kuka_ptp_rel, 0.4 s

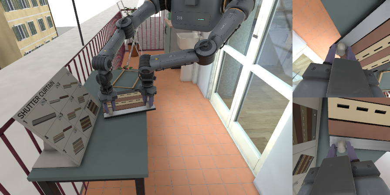R joints 69 10 -98 30 -66 -1 -138, 608 -207 47, 0 0 -100, -94 35 0, 35. L joints 54 -4 -81 59 -80 -36 146, 426 -66 47, 0 0 -100, -1 -100 0, 35. Torso joints 548. Base. Camera 1091 464 639, -65 -53 -54, -62 79 -3

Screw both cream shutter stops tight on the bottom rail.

R: GRIP(14.9)
L: GRIP(14.9)
